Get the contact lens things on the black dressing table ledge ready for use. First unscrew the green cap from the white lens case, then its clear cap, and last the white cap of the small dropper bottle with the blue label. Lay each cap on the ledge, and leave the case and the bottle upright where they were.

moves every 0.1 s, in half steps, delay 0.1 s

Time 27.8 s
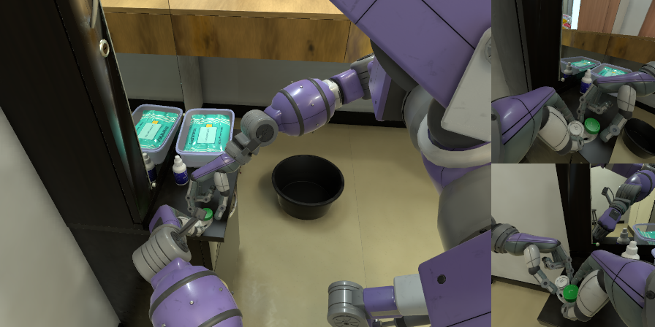C543 R475660385492577436401500512022t515521624i515573626m506543573r490540566e573611436 L468660378543577547574500433014t516474625i515432626m507456565r490458558e507630277

Re521560452
Re517562443
Re512556444
R500502500500500500500
Re501512487
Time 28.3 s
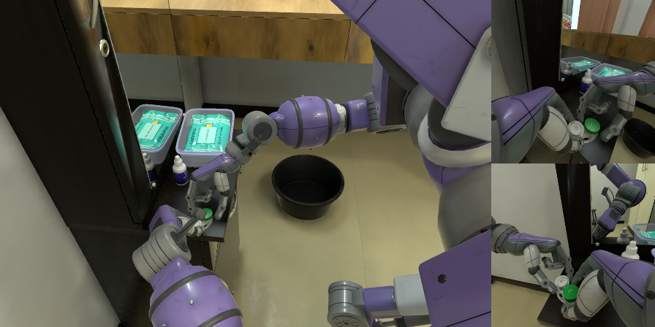C543 R475660385492577436401500512022t515521624i515573626m506543574r490540566e577624424 L468660378543577547574500433014t516474625i515432626m507456565r490458558e507630277

hold
hold
hold
R504500498500534500500e534526462
R508500495500570500500
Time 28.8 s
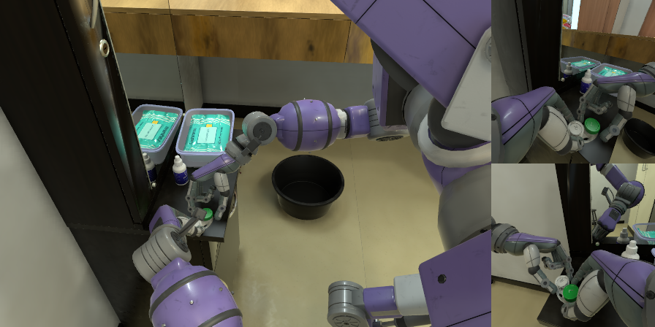C543 R474660386490577437401500515022t515521624i515573626m506543574r490540566e580627420 L468660378543577547574500433014t516474625i515433626m507456565r490458558e507630277

R509500493500582500500
R508500495500586500500
R506500497502586501500e518552325
R506500494503584499500e501528357
R505500491500584500500e482516380
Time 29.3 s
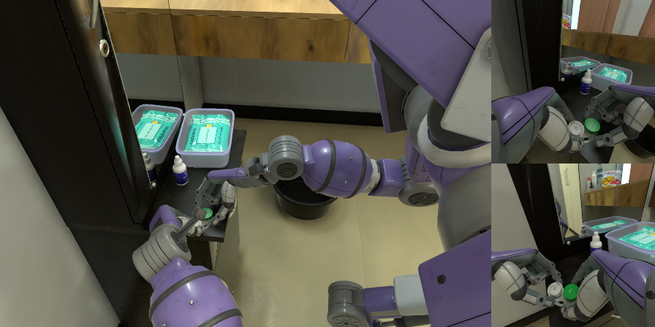C543 R475660385449577461440500580023t515521624i515573626m506543574r490540566e588642379 L468660378543577547574500433014t516474625i515433626m507456565r490458558e507630277

R502498489500580500500t500503500i500496500e468510409
R500496493502550501500t500509500i500491500e472506458 Lt499494498m500500501r500500501
R499498497502518501500t500505500i500494500e488504500
Rt500499500e496502519
Rt500506498i501494498e497500524 Li502507498
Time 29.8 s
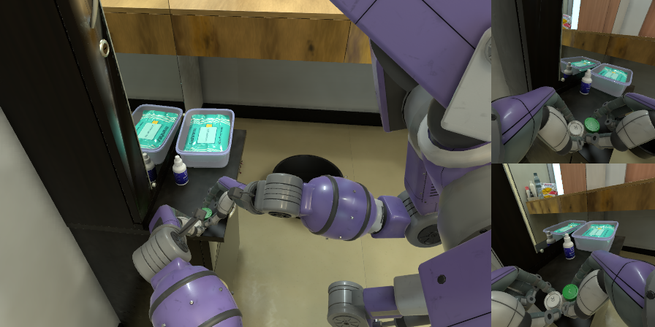C543 R476660385437577488481500598019t515523625i515569626m506543574r490540566e584644370 L468660378543577547574500433014t515473624i515432626m507456566r490458559e507630277

R498500499500498500500t500509498i501491498m500500498r500500498
R499500502500494500500t500510498i501492498m500500497r500500497e501500538
R498502503500470500500m500500497r500500497e512492586
R497502505500446500500m500500497r500500497
R496500507500436500500t499508498i501492498m500500497r500500497
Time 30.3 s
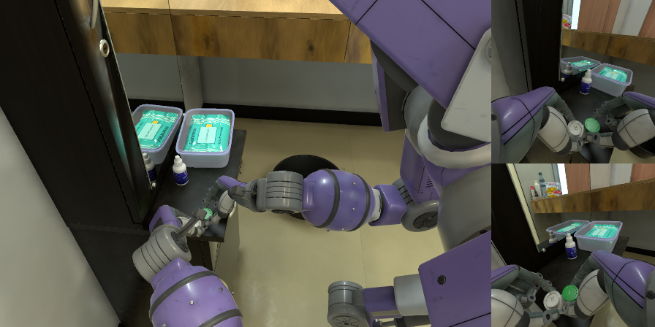C543 R475660385440577478466500594015t516525624i515566625m506543571r490541563e586642387 L468660378543577547574500433014t515474624i516433625m507456566r490458559e507630277

R496500507500434500500t499509498i501491497m500500497
R494500506500432500500t500510498i501489497m500500497r500501497
R495500504500432500500t501511498m500500497 Lt501494499i500506499
R494500503498432499500t501512497i502488497r500501498
R495500501497434501500m500501498r500501498
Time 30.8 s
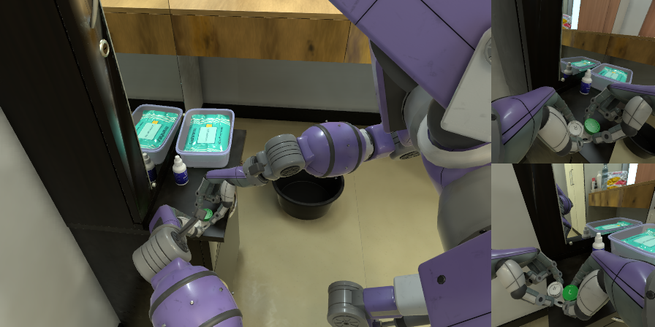C543 R475660385464577448417499556014t515526624i515566625m506543566r490541559e582622425 L468660378543577547574500433014t514474624i515433625m507456566r490458559e507630277

R495498504497444501500
R495498504498456499500 Lt502493499i501507499
R495498504500460500500t500510498i501489497m500501498r500501499 Li501506499
R496498507500472500500t500505499i500495499m500500499e456446527
Rt500499500i500501500m500500501r500500501e482476510
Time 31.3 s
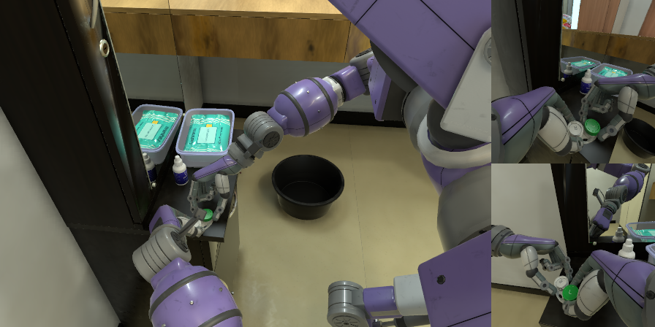C543 R475660385491577437401500513015t515526624i515566625m506545563r490543556e567599442 L468660378543577547574500433014t515474624i515433626m507456566r490458559e507630277

Rr500499501
Rt500498500i500502500
Rt500498500i500502500
Rt500497500i500502500
Rt500498500i500502500m500499501r500500501
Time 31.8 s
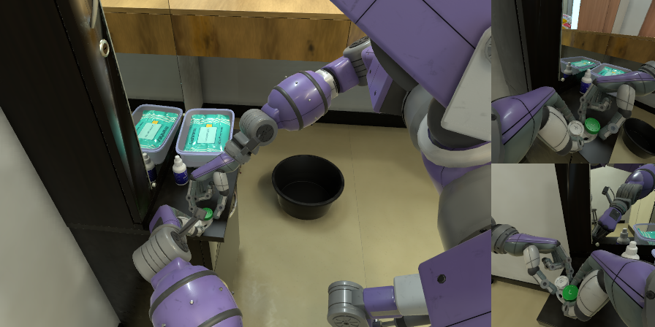C543 R475660385493577436401500511020t515523624i515570625m506544565r490542557e567599443 L468660378543577547574500433014t516474624i515432626m507456566r490458559e507630277

Ri500502500m500499505r500499504
R502500497500512500500i500502500m500500506r500499505
R503500495500528500500i500502500m500500506r500499506e541544478
R504500498500538500500m500500502r500499505
R503500502500542500500t500499500m500500502
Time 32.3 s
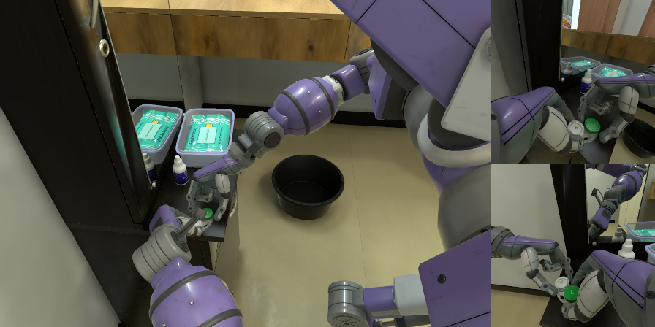C543 R475660385480577439405501532022t515522624i515573625m506543571r490540565e574607438 L468660378543577547574500433014t516474624i515432626m507456566r490458559e507630277

R504500498502550501500m500500502
R508500495502568501500
R506500497502582501500m500500502
R508500495500586500500
R505498491500586500500e497584312
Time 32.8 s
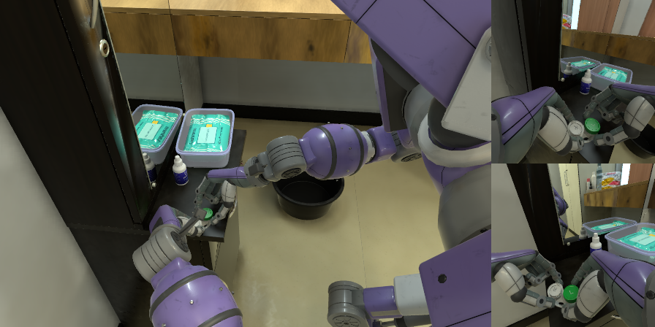C543 R475659385449577461440500580023t515521624i515573625m506543574r490540566e587636403 L468660378543577547574500433014t516474624i515432626m507456566r490458559e507630277

R504498489501586498500e468556346
R502498489500566500500t500504500i500495500e457530412
R500498493502530501500t500510500i500489500e473510479
Rt500502500i500497500
Rt501507499i501494498m500500498r500500498
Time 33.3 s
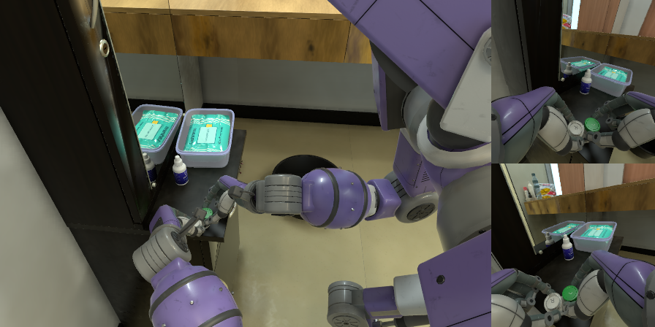C543 R476659385436576489483500598016t515525624i515568626m506543574r490540566e581644383 L468660378543577547574500433014t516474624i515432626m507456566r490458559e507630277

R498500499500498500500t501511498i502490497m500500497r500500497
Rt501512497i501489497
R499500502500484500500t501512497m500500497r500500497e507492535
R498500503500458500500i501488497m500500497r500500497
R499500506500442500500m500500497
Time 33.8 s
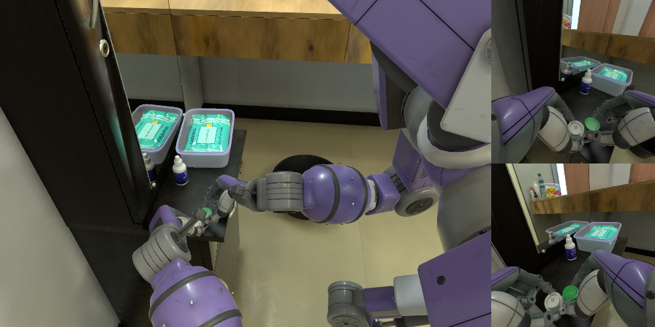C543 R475659385439577480468499595014t515527624i515567625m507544570r490540561e583641391 L468660378543577547574500433014t516474624i515432626m507456566r490458559e507630277

R497500505500438500500m500500497r500500497e515444628
R496500507498436499500
R494500506498436499500m500500497r500501497
R495498504500436500500
R495498501500436500500m500500497
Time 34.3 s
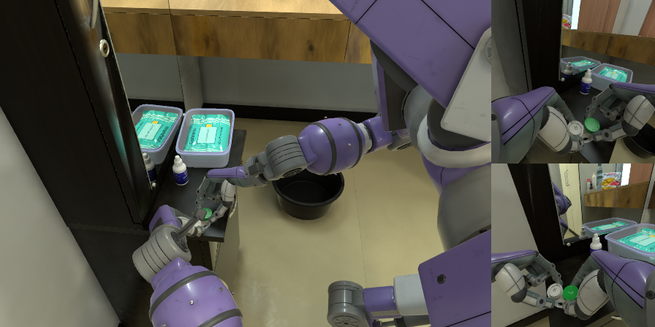C543 R475659385461577449420499560014t515527624i515567625m507544566r490541557e583622425 L468660377543577547574500433014t515474624i515432626m507456566r490458559e507630277

R494500503498440499500m500501498r500501499 L500500500
R494500503498446499500
R495498504498454499500 Lt501494499
R496498507499472502500m500501499r500501499
R497498505499490502500
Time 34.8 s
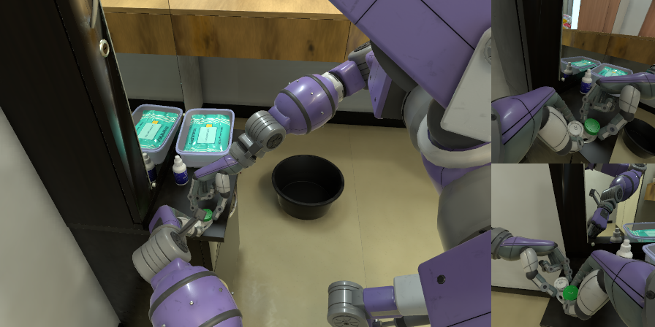C543 R475659385487577437402499520014t515527624i515567625m507545563r490542556e568599443 L468660378543577547574500433014t515474624i515432626m507456566r490458559e507630277

hold
R500500500
hold
Ri502490498
R500496500t501510498
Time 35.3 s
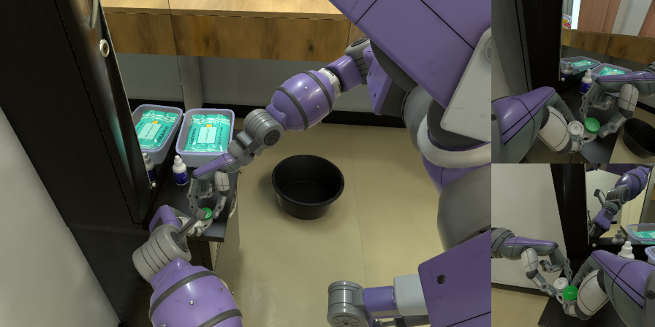C543 R475659385488577437402500519015t515527624i515567625m507545563r490543556e568598443 L468660378543577547574500433014t516474624i515432626m507456566r490458559e507630277

R500490500t501509498i502491498
R500486500t501508498e497486505
R503486499500502500500i501492498
R505488508500514500500
R508492518500528500500
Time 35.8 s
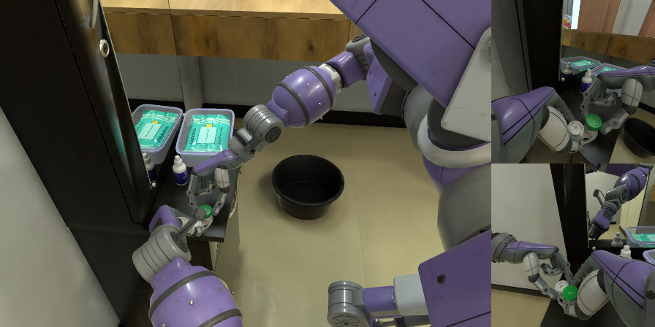C543 R475656386485577438403500523015t515526624i516567625m507545563r490543556e569596444 L468660377543577547574500433014t516474624i515432626m507456566r490458559e507630277

R513496526500544500500
R516498532500556500500t501507499
R516500540500562500500
R514500539500562500500e558580434
R516502540500564500500e545582424
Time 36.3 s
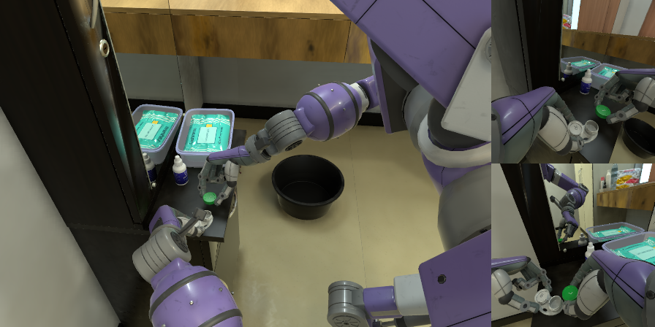C543 R478655396457576452426500567015t515526624i516567625m507545563r490543556e586612432 L468660377543577547574500433014t516474624i515432626m507456566r490458559e507630277

R515502537502562501500e530580418
R514506531501558498500t501508498i500493499e516572419
R510510527500552500500e503562425 L500500500
R504520516500534500500
R503530506501518498500
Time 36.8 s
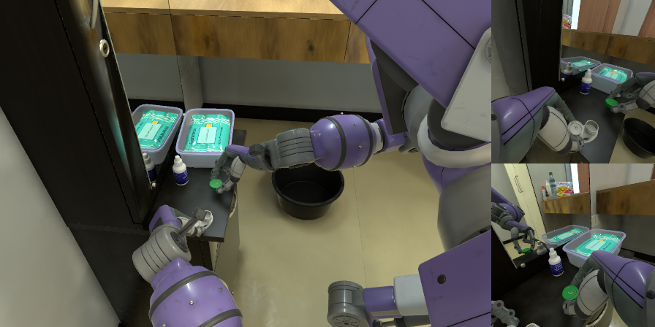C543 R481657405439576478466500594015t515527624i515568625m507545563r490543556e591629413 L468660377543577547574500433014t516474624i515432626m507456566r490458559e507630277

R502528501
R498520499
hold
hold
R499504497t500506499i501494499
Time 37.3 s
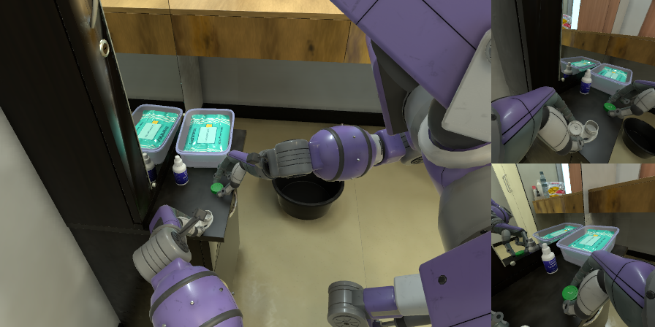C543 R481660406439576480469499595015t516526624i515567625m507545563r490543556e591631411 L468660377543577547574500433014t516474624i515432626m507456566r490458559e507630277

R499500497t500502500i500498500
R498498499500502500500t500499500i500501500
Rt500499500i500501500
Rt500498500i500502500
R501498498t500498500i500502500
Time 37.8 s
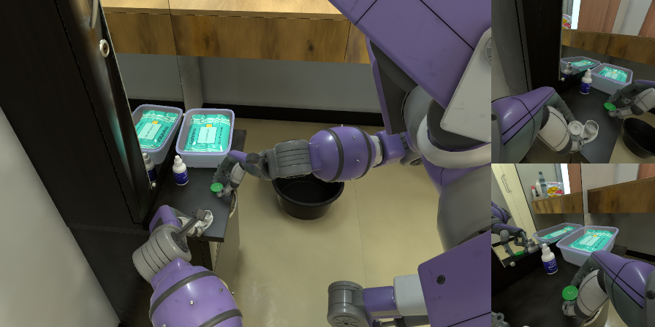C543 R481660406439577481470499595018t515524624i515570626m507545563r490543556e591631410 L468660378543577547574500433014t516474624i515432626m507456566r490458559e507630277

R501492498t500496500i500504500
R499484497t500499500i500501500m500499504r500499503
R496476491500496500500m500499506r500499505
R494474478499488497500r500499505
R492480458499476497500m500500506r500499506e486486527
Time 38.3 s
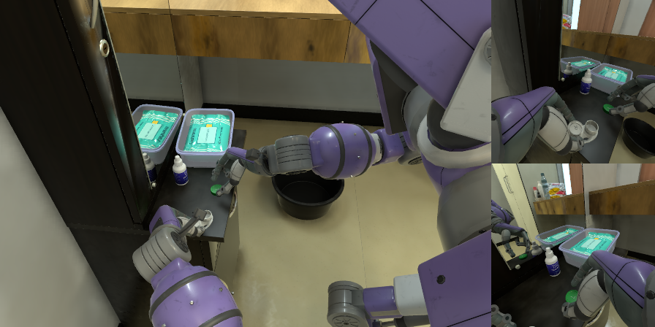C543 R480655403440577478466500594020t515523624i515571626m507544568r490542560e589631412 L468660378543577547574500433014t516474624i515432626m507456566r490458559e507630277

R488488442501468498500m500500502r500499505e483486529
R487494436502464497500m500500502r500499504
R487502439502466497500m499500502
R488514453501476498500r500500501
R488524470500486500500m500500502r500500501
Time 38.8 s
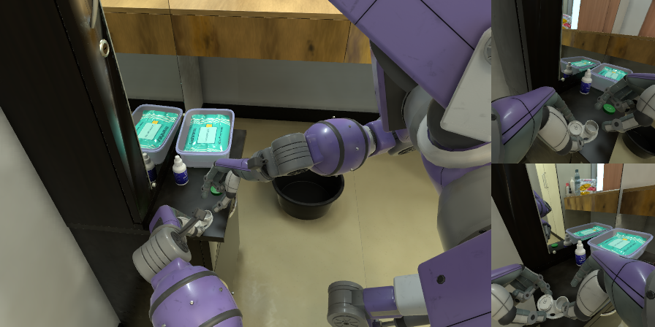C543 R477655387450579464441499581020t515523624i515571626m506544572r490540565e584629416 L468660378543577547574500433014t516474624i515432626m507456566r490458559e507630277

R490526482500492500500m500500502
R492520490t500502500i500496500m500500502
R495512497t499504500i500494500
Ri500494499
Rt499504500i500493499
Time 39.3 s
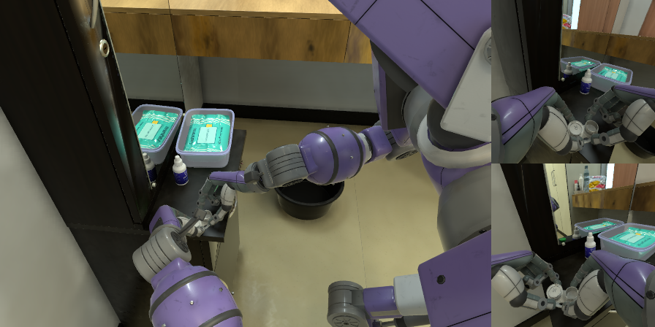C543 R475660385451579462438499579014t515526624i515567626m506544574r490540566e583631414 L468660378543577547574500433014t516474624i515432626m507456566r490458559e507630277

R500498500500498500500t500504500i500494500
Ri500501500
Rt501502499i501498499
Rt501506498i501493497m500500498r500500498
Rt501507498i501490497m500500497r500500497
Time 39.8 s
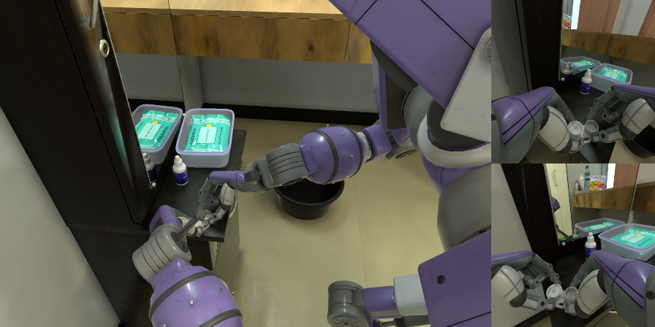C543 R475660385452579462437499578012t515528624i516565625m506544574r490540566e583630415 L468660377543577547574500433015t515474624i515433626m507456566r490458559e507630277

Rm500500497
Ri501492499m500500497r500500497
Rm500500497r500500497
Ri501493498m500500497
Rm500500497r500500497
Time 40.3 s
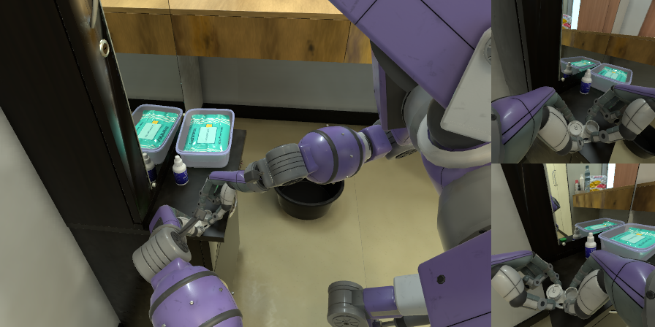C543 R475660385452579462438499578011t515528624i515564625m506544569r490541561e583630415 L468660377543577547574500433015t515474624i515433626m507456566r490458559e507630277

R502500501
Rm500500497r500501497
hold
Rm500500497r500501498
hold
Rt501512497i502488497m500501498r500501499 Lt501491498i500508498r500500499
Rt501517495i502484495 Li501509498m500499499
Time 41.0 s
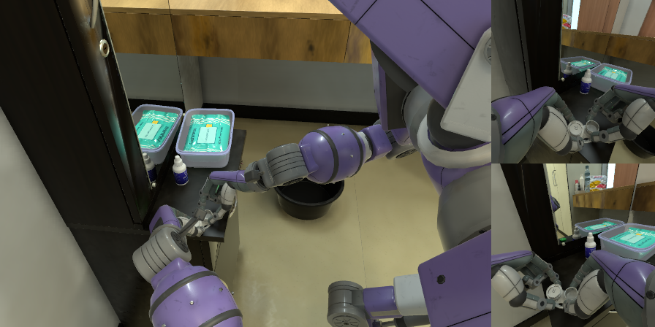C543 R475660385452579462437499578011t515528624i515564625m506544564r490542557e583630415 L468660378543577547574500433015t515474624i515433626m507456566r490458559e507630277

L501500498500488500500m500499498r500500498
Rt501518495i502483495 L504500498500468500500
R500500500 L504500498500456500500
Ri503483494r500501499 L504500498500452500500t502489498m500500499r500499499
Rt503518495 L505500499502452501500t502487497i501511497
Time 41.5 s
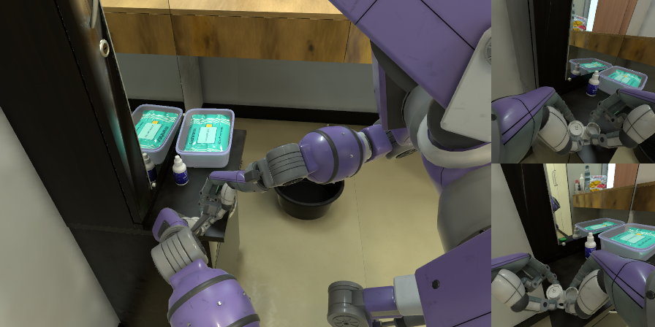C543 R475660385452579462437499578011t514529624i515563625m506545563r490543556e583630415 L468660377528577558590499457015t515474624i515433625m507455564r490457557e517636276

L507500500502452501500t502489498i501509498
L504502500500462500500t501494499i500504499
L502502501499480502500t501500500i500499500r500501500
hold
Lt501501500i500498500
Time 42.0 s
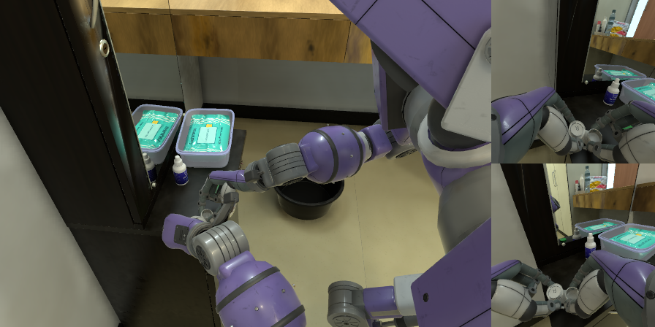C543 R475660385452579462437499578010t514529624i516562625m506545563r490543555e583630415 L468660377511576563598500482016t514475625i515433625m507455563r490457556e529641281

Lt501502500i501498500
Lt501503500i500497500
Lt501505500i500496500
Li500497500
L499500502500506500500
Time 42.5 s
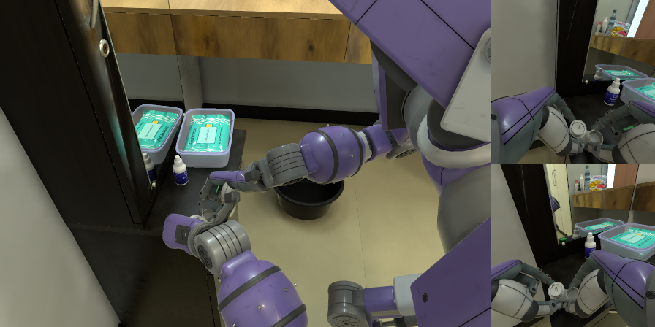C543 R475660385452579462437499578010t514529624i516562625m506545563r490543555e583630415 L469660377511577563598501482021t515478624i515428625m507455563r490458556e529641282

L497500505500536500500
L494500506498568499500t500500499
L491500504498580499500t500499500m500500502r500500502
L489500503501580498500m500501503r500501503
Rt504517495i502484495 L488498505501582498500
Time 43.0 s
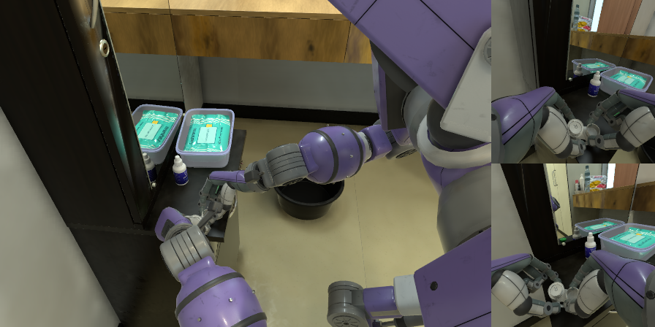C543 R475660385452579462438499578010t514529624i516562625m506545563r490543555e583630415 L469660378540577549578500437023t516480624i516428625m507455564r490458557e506628277

L490498506500578500500t499500500
L496496507501562498500
L500496507501546498500m500500502r500500501
L501498505500534500500m500500504r500501503e475448557
L497498505499532502500i499500500m499500505r500501505
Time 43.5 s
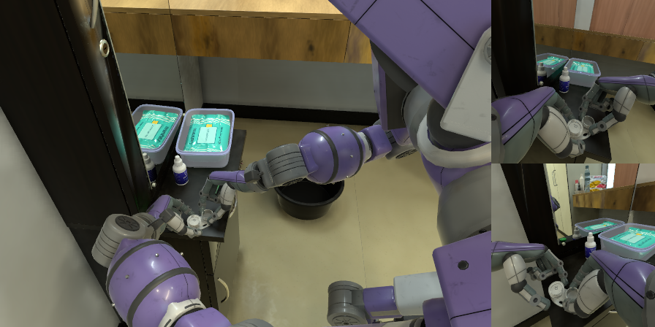C543 R475660385452579462438499578010t516529624i515562625m506545563r490543555e583630415 L468660379562576519530500405023t515480624i516428625m507456567r490459560e494612295

L496498502499530502500t499497500i499503500m499500506r500501506
L501498503500518500500t500491500i500509500
Lt500498500i500502500e494484510
L498502499499498502500t501492498i501508498m500500499r500500499
Rt501518494 Lt501488497i502513496m500500497r500500497
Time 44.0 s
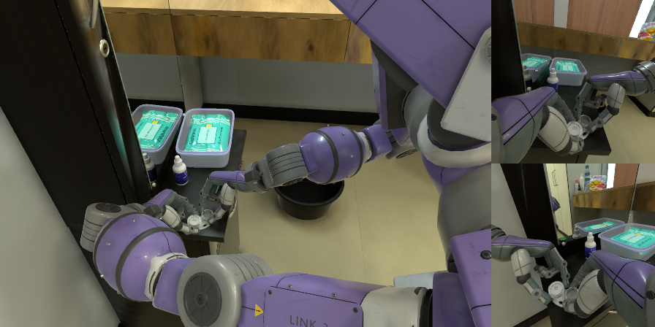C543 R475660385452579462437499578010t516529624i515562625m506545563r490543555e583630415 L468659379564577509514500401016t515475624i515431625m506456573r490460566e492604305

L498500499500498500500t501489497i502512497
L498500499500494500500t500489498i501512497m500500497r500500497e496502484
L498502496500482500500i501513497m500500497r500500497e491520441
L500502493500468500500t500488497i501514496m500500497
L502502492500460500500t501485496i502516496m500500497r500500497
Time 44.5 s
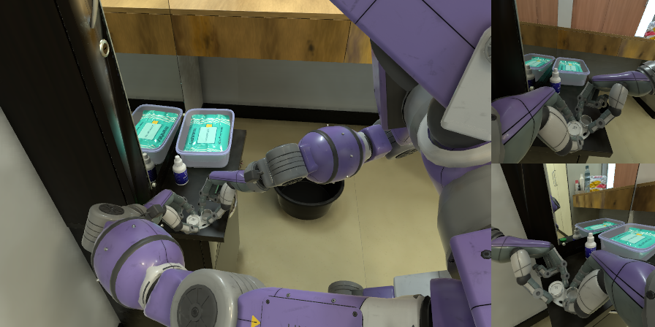C543 R475660385452579462437499578010t516529624i515563625m506545563r490543555e583630415 L468660379562577515523500403013t516473624i516433625m506456569r490460561e490608294

L501500494500454500500t501484495i502517495m500500497
L501500494501450498500m500500497r500499497
L502500492501448498500m500500497
L504500493500450500500r500499498
R501500503500500500500 L506500494502450501500e517520452
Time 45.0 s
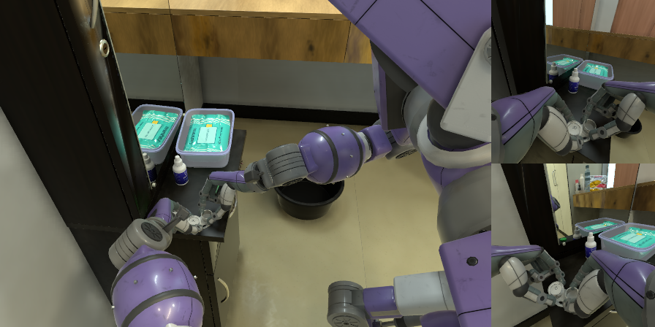C543 R475660384452579462437500578010t516529624i515563625m506545563r490543555e583630415 L468660379550577540563499422013t516472624i515433625m506456564r490459558e492614273

L506500494503448499500m500499499r500499499e532536466
L505498496501450498500
L504498498500450500500
L505500499502448501500r500499499
L504500498502458501500t502491498i501510498
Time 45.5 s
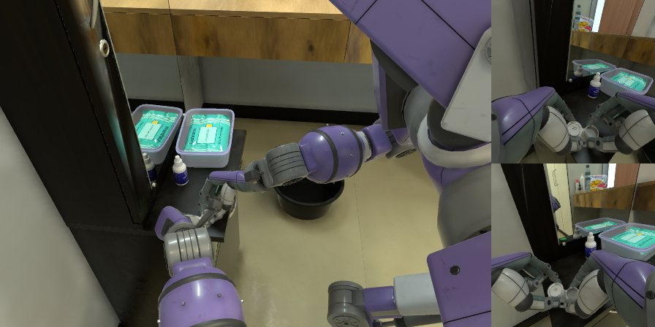C543 R475660385452579461437500578010t514529624i515563625m506545563r490543555e583630415 L469659379526577559591500459014t513473624i515433625m506455563r490458556e505627269

L500500500500478500500t502499500i500501500r500501500
Lt500501500i500499500r500501501
Lt500501500i500498500
Lt500501500i500498500
Lt500502500i500498500
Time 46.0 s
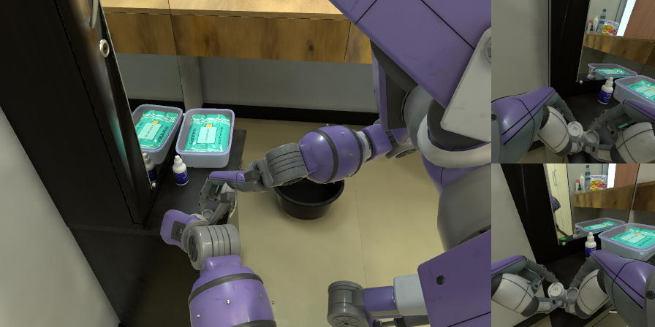C543 R475660385452579462437500578010t515529624i515562625m506545563r490543555e583630415 L469659379517576562596500473017t515475624i515431625m506455563r490458557e509631271

Lt500503500i500497500
L500500500t500502500i500498500
Rt502516495i502485495 L500502500500514500500t500502500m500501504r500501503
Rt502515496i502487496 L498502503500540500500m500502507r500501505
Rt502514496 L494502503500556500500m500500506r500501505
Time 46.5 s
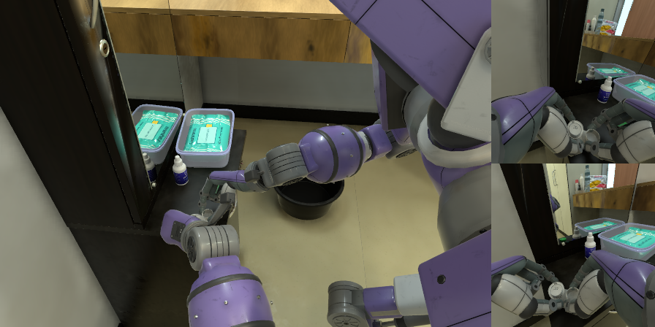C543 R475660385452579462437500578010t514529624i515562625m506545563r490543555e583630415 L469660379523576560594500465020t515477624i515428626m506456565r490459558e504626269

Rt502513496i502488496 L490500501500560500500m500500504r500500504
L488498500500558500500m500500503r500500503e447442520
Rt502513497 L490498501500558500500m500500502r500500503e473470542
Ri501489497 L494498506500564500500m500500502e479474567
L495496509500564500500t500501500m500500502r500500502e483470588
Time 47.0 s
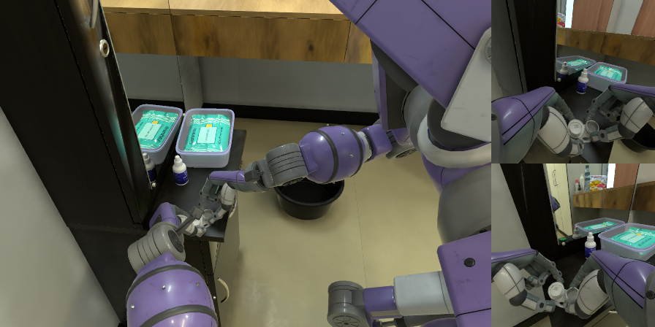C543 R475660385452579462437500578010t514528624i515562625m506545563r490543555e583630415 L468660378551577538560499420021t515478624i515428626m506457571r490459564e491613277

L498496508502550501500m500500502e492474581
L500498504502536501500m500500502e496478565
L499500502500530500500
L498500503500528500500
L500502504497526501500
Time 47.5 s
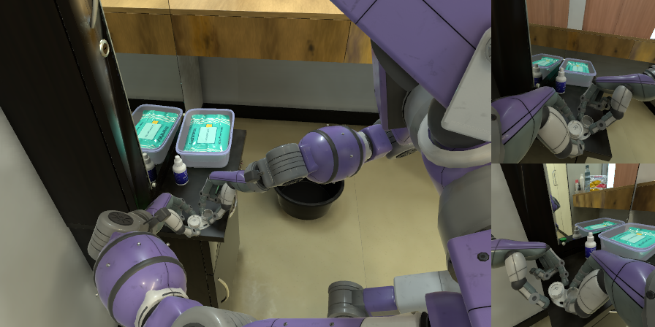C543 R475660385452579462437500578010t515529624i515563625m506545563r490543555e583630415 L468660379563576514522501402022t515479624i515428626m506457574r490459566e490606297

L501500503497522501500t500496500i499505500
Lt500490500
L498500499i500506500
Lt500497501i500506500e494496490
Rt502511497i502488496 L500500500500498500500t501500500i501506499
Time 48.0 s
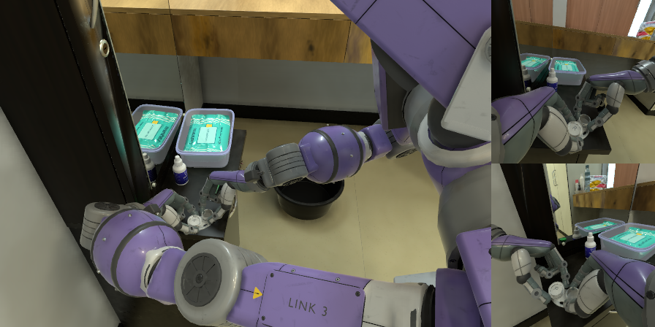C543 R475660385452579462437500578010t515529624i515563625m506545563r490543555e583630415 L468659379564576508512500401014t514473625i515431626m506457574r490459566e491600308

Lt501494498i501510497m500500498r500500498
L498502499500492500500t501488496i502514496m500500497r500500497
L499502497500480500500m500500497
L500502496500472500500t501486497i502513497m500500497r500500497
L501500494500468500500m500500497r500500497
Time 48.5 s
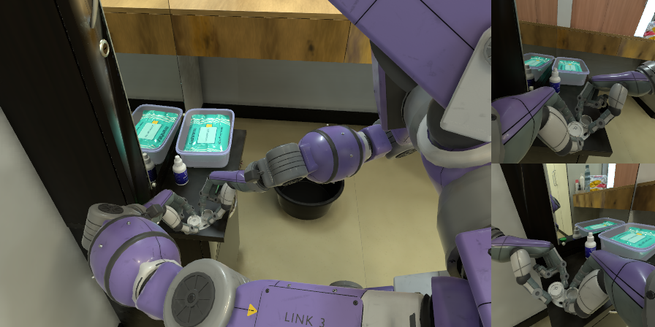C543 R475660385452579462437500578011t516528624i515562625m506545563r490543555e583630415 L468660379563577514522500402014t515474624i515433625m506457571r490459563e488605294

L500500496500468500500m500500497
L501500494502462501500m500500497r500500497
L501500494500452500500e493496421
L504500493500446500500m500500497r500499497
L504500493502450501500
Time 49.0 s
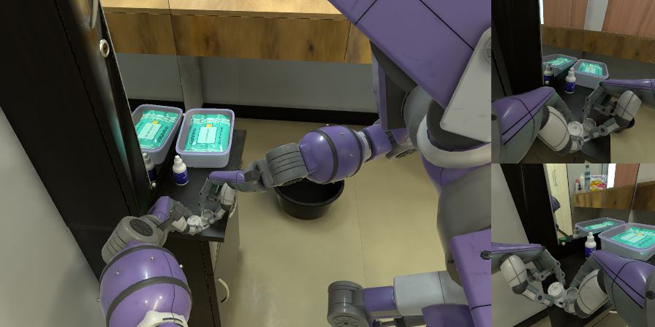C543 R475660385452579462437500578011t516528624i515562625m506545563r490543555e583630415 L468660379553577535557499418013t515473624i515433626m506457567r490459559e486605274

L506500494503458499500m500500497r500499498e494486464
Rt500513497i501490497 L506500497502462497500e511518474
L507500500501462498500e536558479
L507500500500452500500t501488497m500499499r500499499e565594488
L505502499500442500500
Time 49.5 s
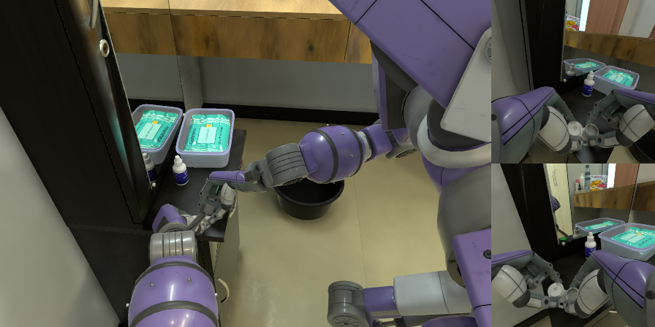C543 R475660385452579462437500578011t514528624i515562625m506545563r490543555e583630415 L469659379535577554584500446013t514473624i515433626m506457564r490458556e493614267

L501500498500450500500t501494498i501507498
L498500499500476500500t501500500i500501500m500501501r500501501
L498502499t500501500i500499500
Lt500501500i500498500
Lt500501500i500498500
